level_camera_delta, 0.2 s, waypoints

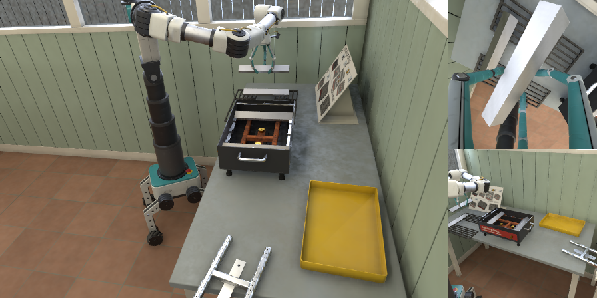R 151 701 1721, -1 100 0, -22 0 -98, 67, tips 0 -48 199, 30 19 199, -30 19 199. Base. Camera 908, -5 57 82, 100 9 0

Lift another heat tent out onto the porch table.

R503574525501500499484t500523497i496484498m505483497 B500500500
